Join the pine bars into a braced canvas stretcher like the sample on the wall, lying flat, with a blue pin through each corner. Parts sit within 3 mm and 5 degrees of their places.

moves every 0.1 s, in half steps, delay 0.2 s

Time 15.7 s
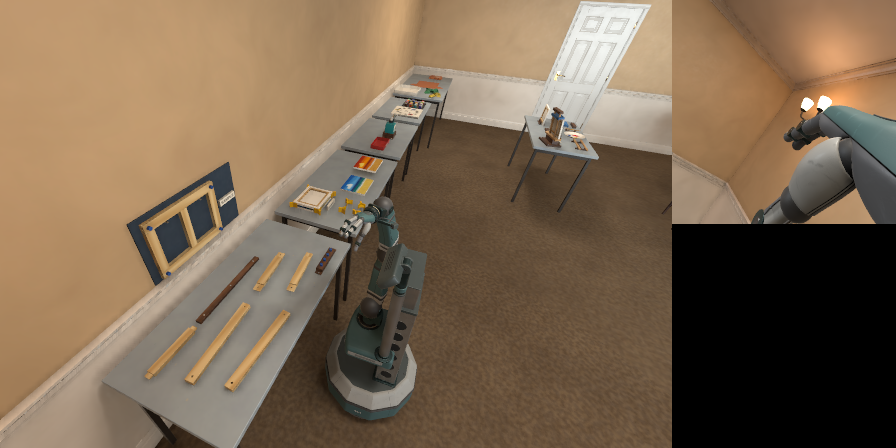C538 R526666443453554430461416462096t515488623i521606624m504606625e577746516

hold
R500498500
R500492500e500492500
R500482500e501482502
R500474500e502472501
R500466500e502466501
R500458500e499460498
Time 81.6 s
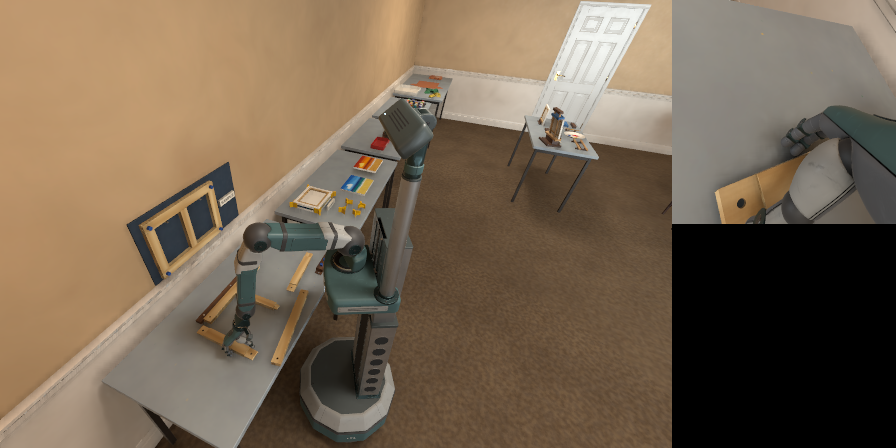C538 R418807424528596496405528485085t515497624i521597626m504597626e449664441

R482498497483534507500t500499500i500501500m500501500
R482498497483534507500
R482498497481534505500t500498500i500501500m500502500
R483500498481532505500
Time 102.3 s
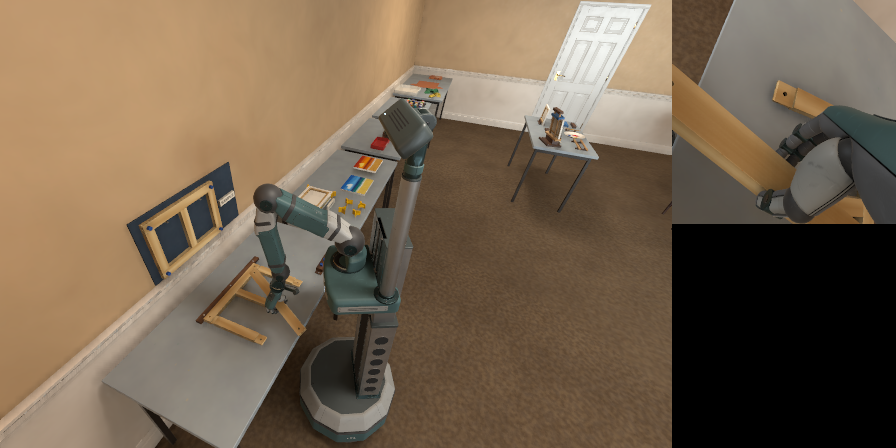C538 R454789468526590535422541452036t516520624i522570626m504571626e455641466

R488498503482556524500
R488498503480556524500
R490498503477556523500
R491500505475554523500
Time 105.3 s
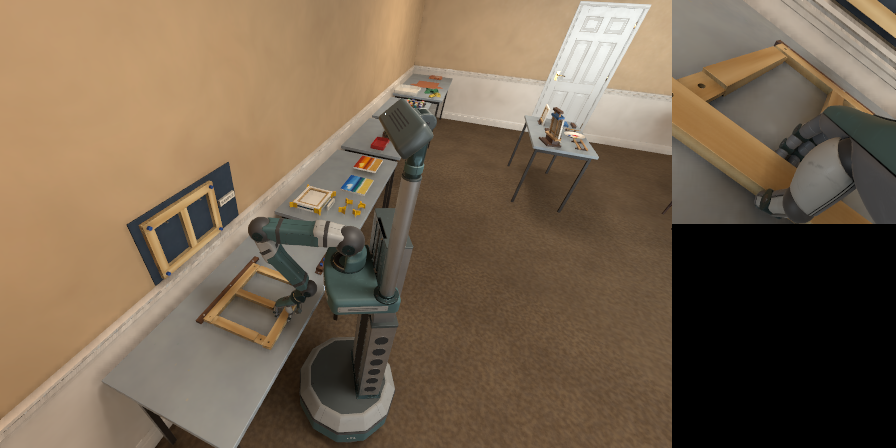C538 R455812470494599484406500533035t516520624i522570626m504571625e442684478

R474500511500504500500
R474500509
R483500505
R494500502
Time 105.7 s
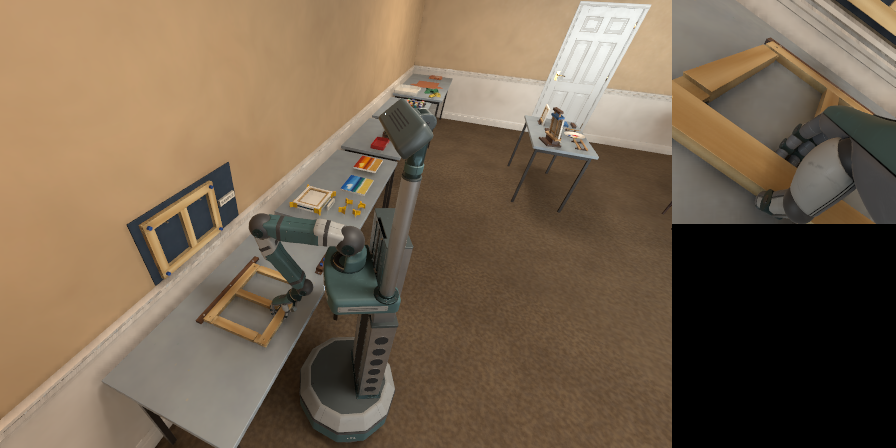C538 R450812473493598484407500536036t516520624i522570626m504571625e443681480

hold
hold
R494500502
R490500503498502501500
R487500504
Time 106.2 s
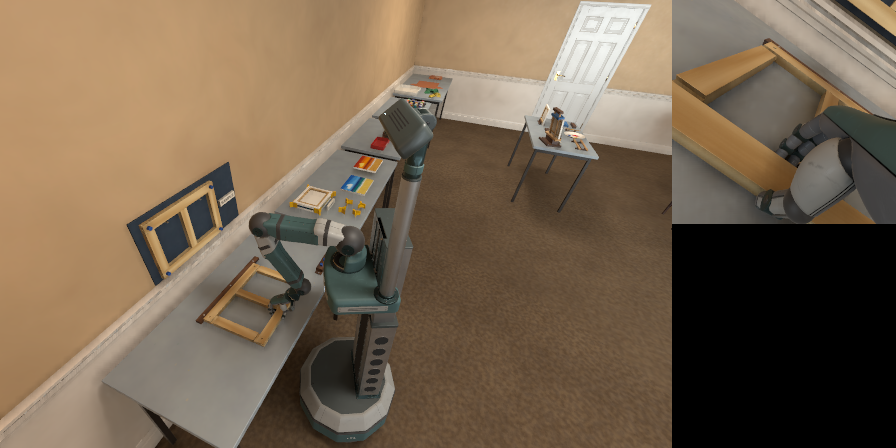C538 R449812473494598484407500536036t516520624i522570626m504571625e443681480

R485500506500500500500
R483500507
R481500507502500499500
R481500507
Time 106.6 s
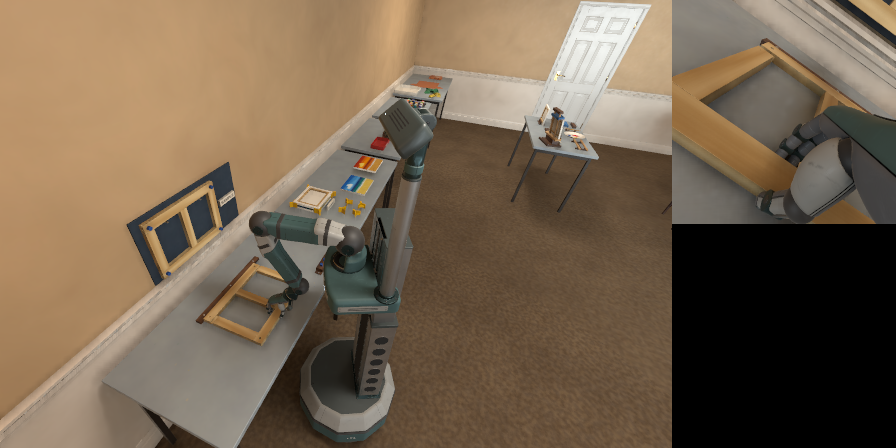C538 R446812474493598484407500537036t515519624i522570626m504571625e443679480

R485500506
hold
R494500502m501491497
hold
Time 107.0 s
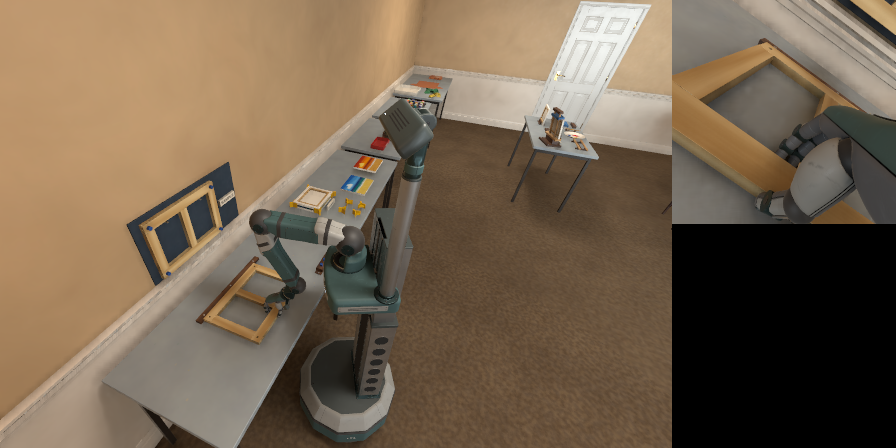C538 R444812475494599484407500537036t516518624i522569626m505569625e443678481

hold
R498500501t500518497i499489497m500496499
R500500500t499500500i499500500m499500500
Rt500498500i500502500m500502500
Rt500497500i500504500m500504500
Rt500492500i501512500m500511500
Ri500512499
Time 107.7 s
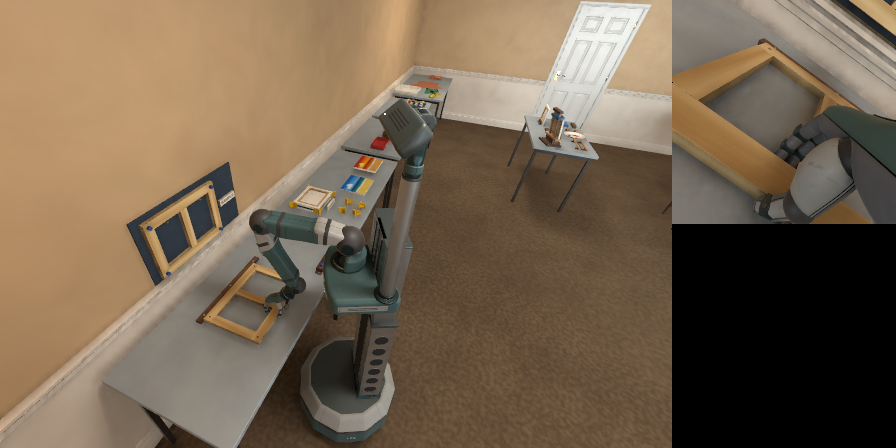C538 R444812475494599484407500537041t516515625i521571626m505572625e443678481

Rt500497499i500507499
Rt500501500
Rt500502500
Rt500502500
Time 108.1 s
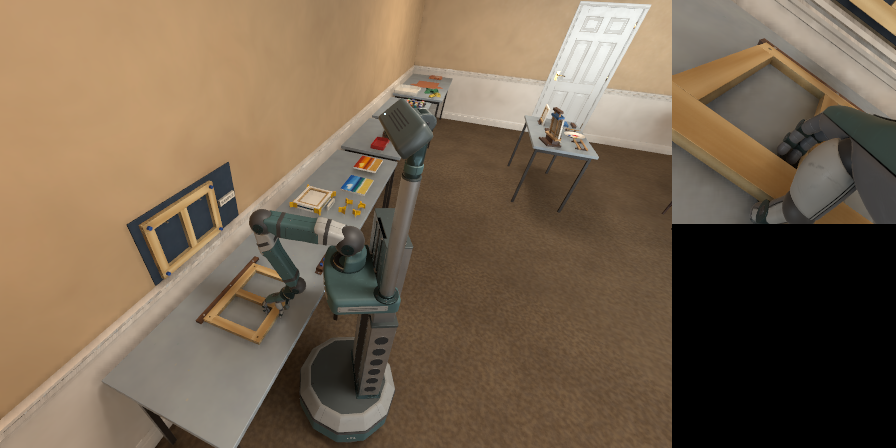C538 R444812475494599484407500537056t515510624i521582625m504581625e443678481

R500496500
R500472500
R504446505t500501500i500499500
R518430526502508499500
R533430551502518499500
R546452578501526498500t500505500i500497500m500499500
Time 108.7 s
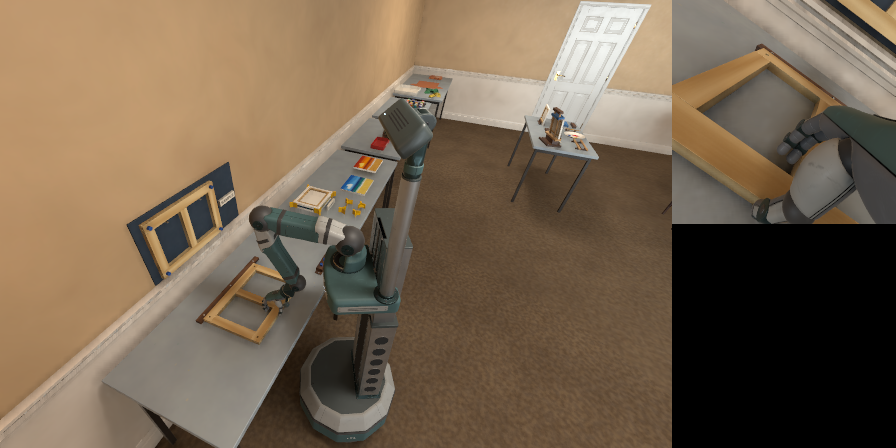C538 R444806475493599485407500537055t516512624i521582625m504582625e444672481

R558478596503534497500t499504500m500497500
R562492605504538499500t500503500m500499500
R565498609505540496500t500502500i500498500m500496500
R566500611505540496500t500503500m500499500
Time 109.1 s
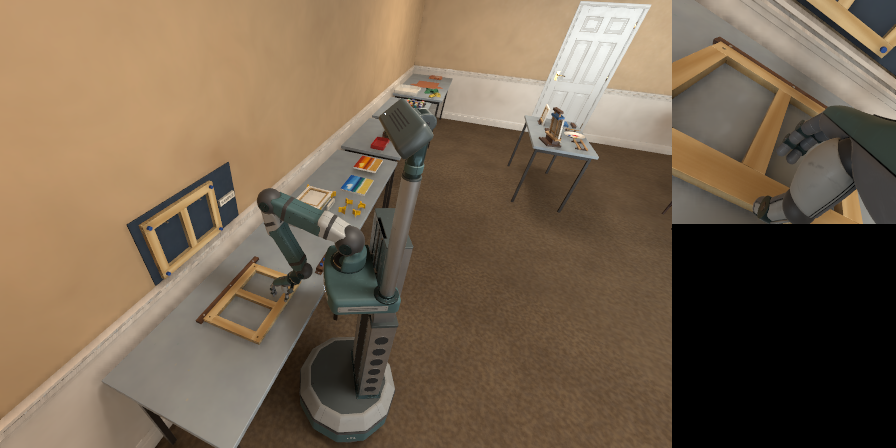C538 R454795493492599488417500556049t515515624i521579625m504580625e453663503

R568502612505540496500i500497500m500496500
R568502612505540496500t500503500m500499500
R566500611503538495500i500497500m500496500
R566500611503536495500t500503500i500499500m500499500
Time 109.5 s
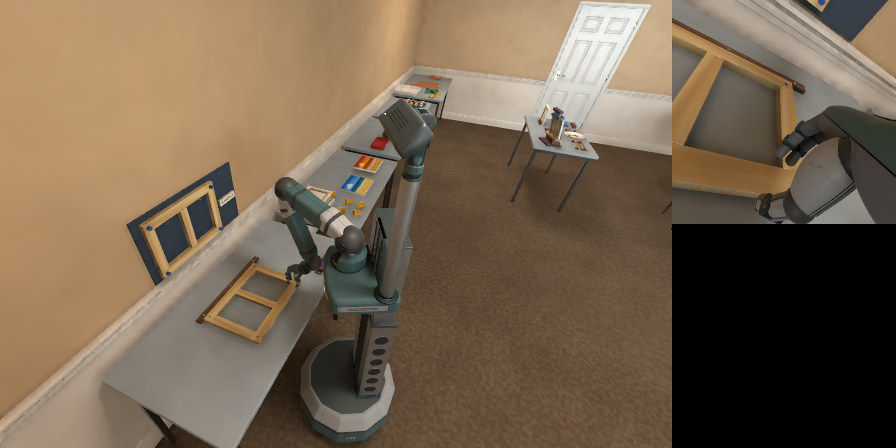C538 R466795513491599493434499575044t515518624i521577625m504578625e464663521

R566500612503534495500i500497500m500497500
R568500612503532495500t500503500i500499500m500499500
R568500612503528495500i500497500m500497500
R568500610503524495500t500503500i500499500m500499500
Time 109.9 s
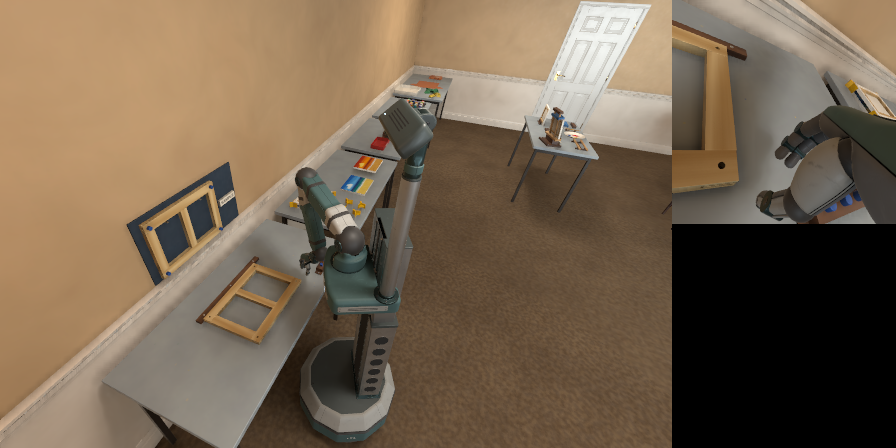C538 R480795538493600497459500591038t515521624i521573625m504574625e489658539

R568500610503522495500i500497500m500496500
R568498610503520495500t500503499i500499500m500499500
R567500608501518496500t499502500i500497500m500497500
R567504606501516496500t500502500i500499500m499500500
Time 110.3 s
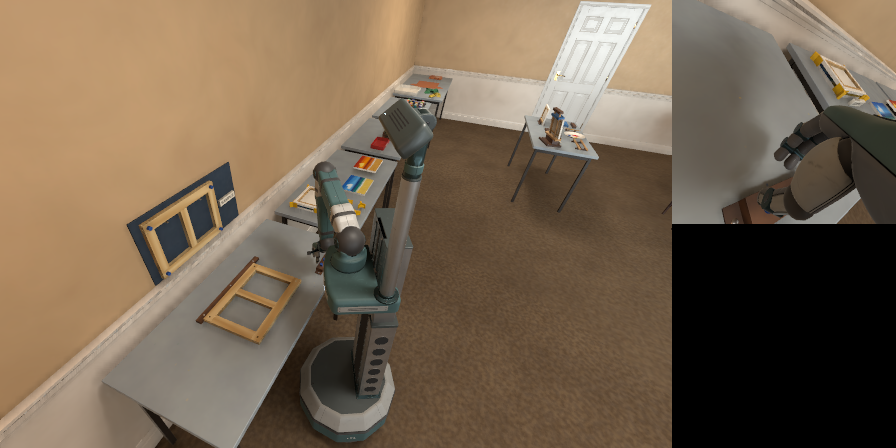C538 R494795561496600499476500597032t516524624i521571625m505571625e506655544

R562510599501514496500t500505499i500497500m500499500
R550524575501510496500t500499500i500501500
R532538549t500503500i500498500m500498500
R517544524501502498500i500497501m500496501
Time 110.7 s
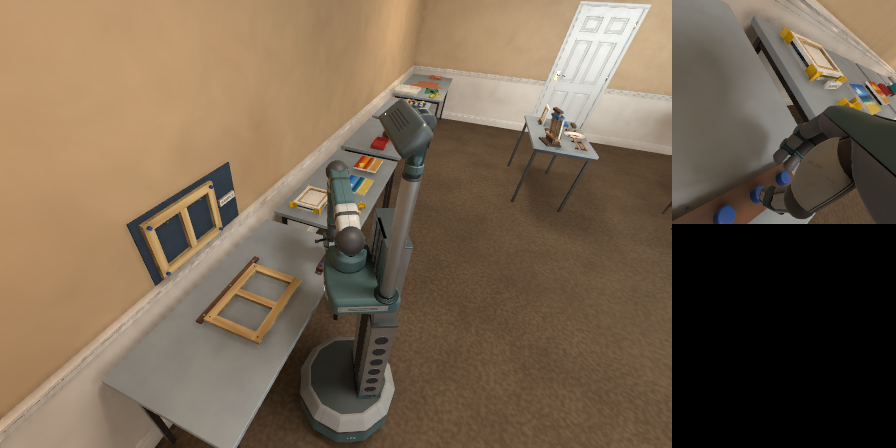C538 R507797583499600500487500599026t516528624i521569625m504570625e516658547

R507540509m500496500
R502522499t500503500i500495500m500495500
Ri500493500m500495500
Rt499502501i500494500m500495500
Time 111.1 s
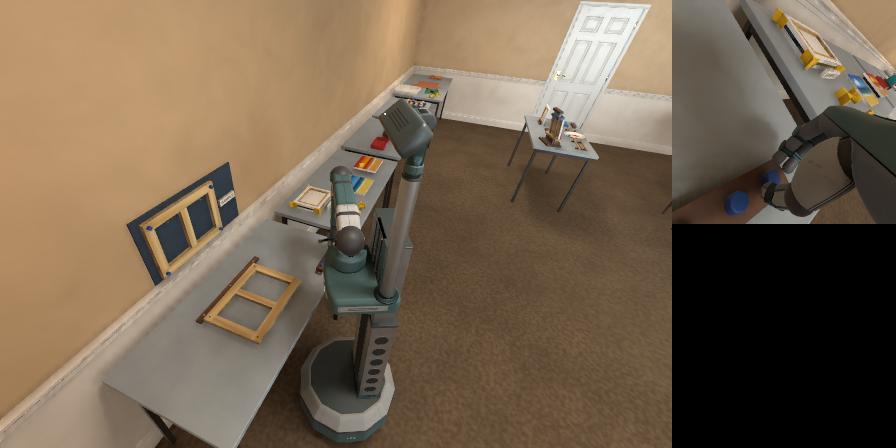C538 R510805588500600500489500599021t516529624i521566626m504566625e518665550

R500500500t499502501i500494500m500495500
Rt500504501i500493500m500495500
Rt500501500i500495500m500495500
Rt500503499i500497499m500499500
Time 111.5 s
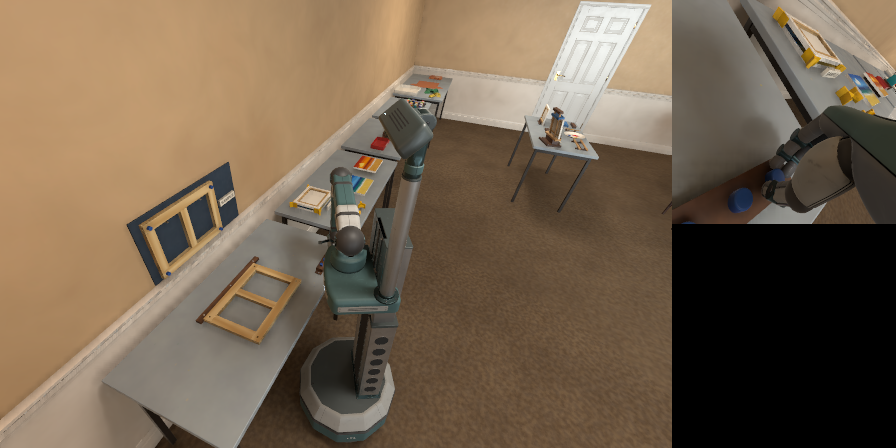C538 R510806588500600500489500599013t515531625i521559626m504560625e518665550

Rt501508498i499495498m500499499
Rt501512496i499493497m500498498
Rt501514496i499492497m500497498
R500496500t501515495i499490496m500496498
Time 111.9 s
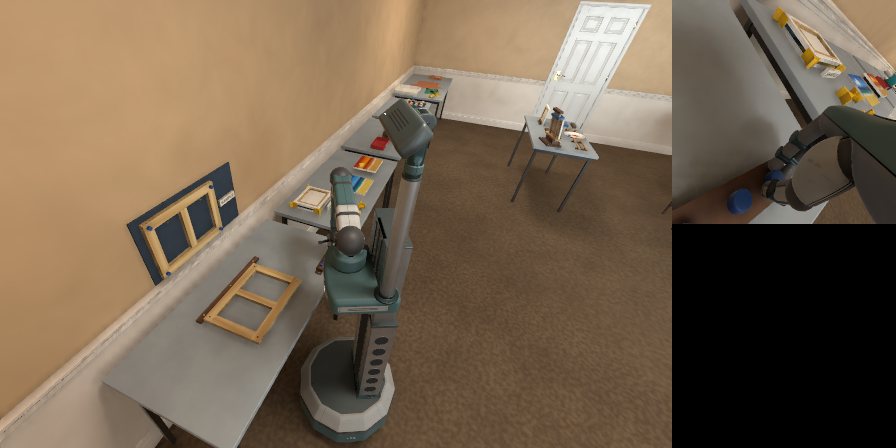C538 R510806588500600500489500599010t515532625i521557626m504558626e518665550

R500474500t502520493i499485494m500493497
R496452495t502521492
R479444468500494500500t503521492
R456450439500488500500m501492497
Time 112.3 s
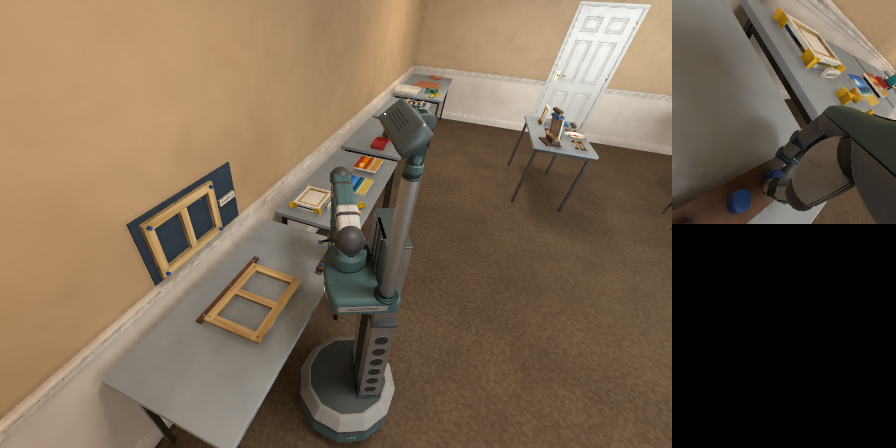C538 R510802588500600500489500599008t515534624i521556626m504558625e518660549

R438468418500482500500
R428486406500476500500i499491496m501489495
R425498400500474500500
R422500399498472501500
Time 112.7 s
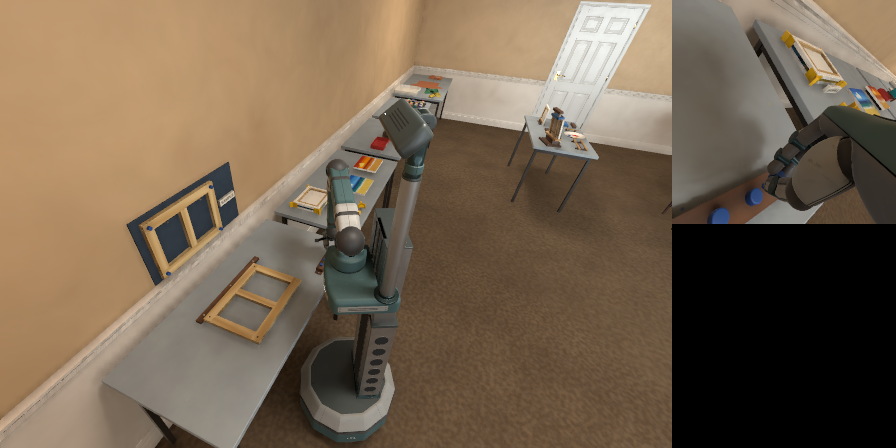C538 R500793574500600501479499598005t515536623i522552624m504560626e509653544

R422500397498470501500
R422500397498468501500t501518494m502488494
R422502397500466500500
R422504399500464500500
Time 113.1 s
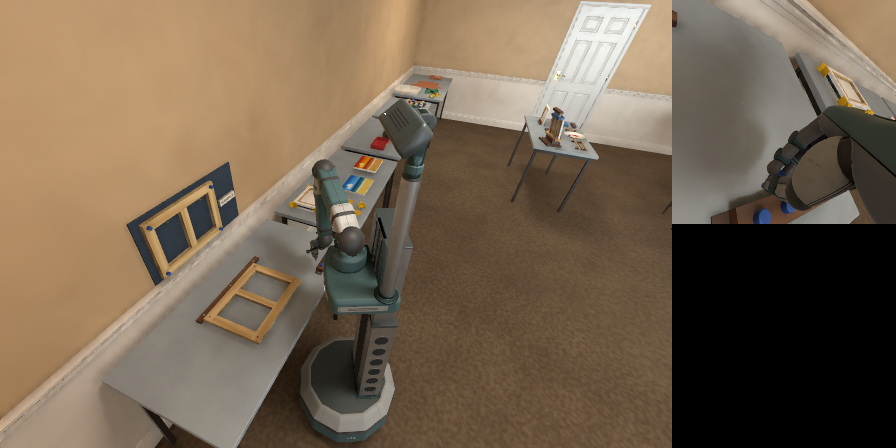C538 R485793553500600500458500591004t516537623i522552624m503560626e493653538

R426508404498464501500
R433516415498468501500
R454530440499478502500
R472538466501488502500
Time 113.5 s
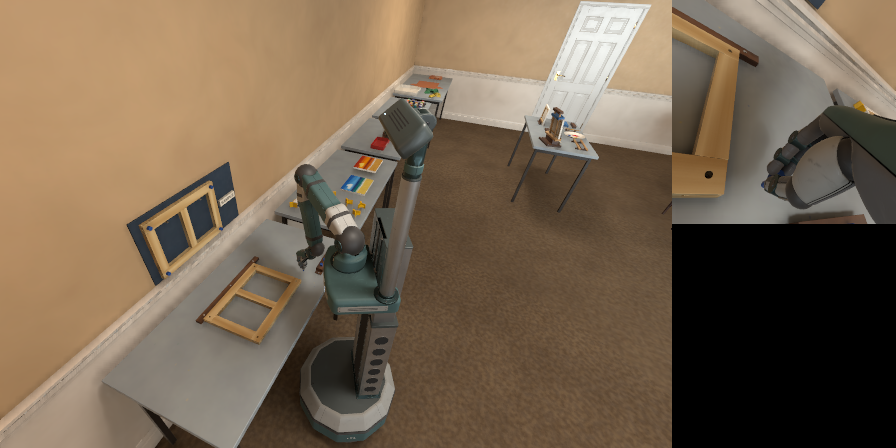C538 R470794533501600500437500577004t515537624i522551624m504561626e475657529

R488528485i498493497m500486493
R495512495500498500500
hold
hold
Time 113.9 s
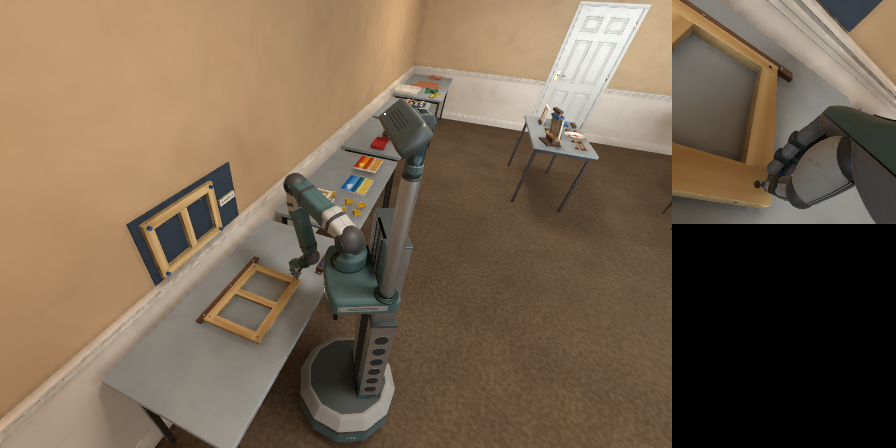C538 R465800526500600500430500572004t515537624i521552624m503560626e470663527

R496502499
R493504498500498500500
R493502498
hold
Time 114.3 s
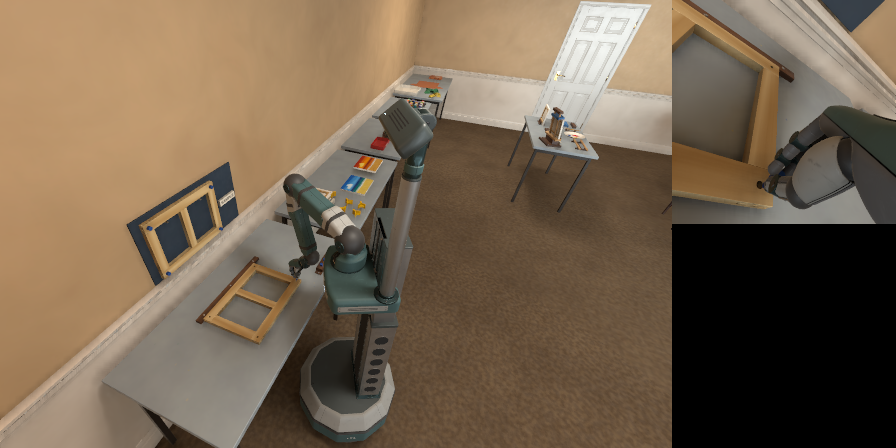C538 R465801526500600500430500571004t515537624i521552624m503560626e469664526

hold
hold
R501508502
R502516501
R502520501
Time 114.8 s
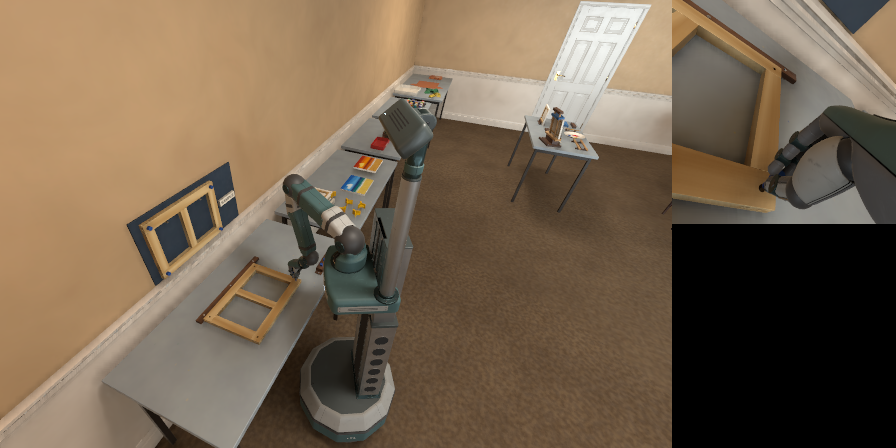C538 R464801526500600500429500571004t515537624i521552624m503560626e469664526

R500518500t500517493i500494497m502486492
R500510500
hold
hold
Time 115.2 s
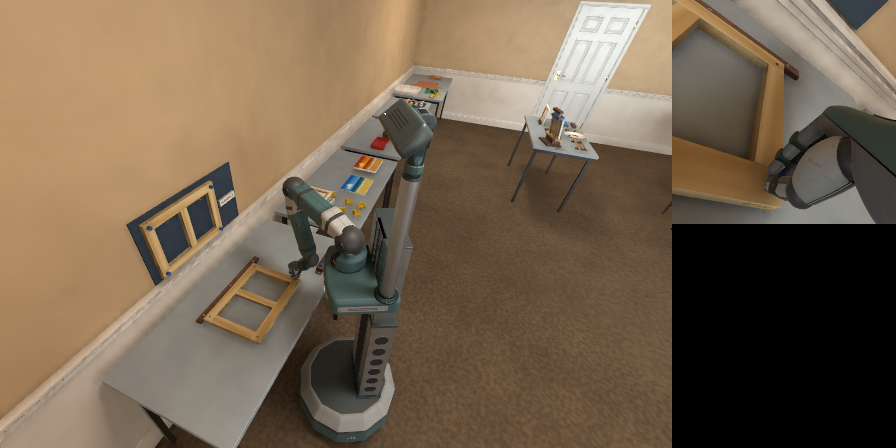C538 R464805526500600500429500571004t515536624i521552624m503560626e469668527

hold
R500508500t500515495i499497499m502489494
R500514500t500510497i499498500m501492496
R500512500t500503499i500499500m500497499
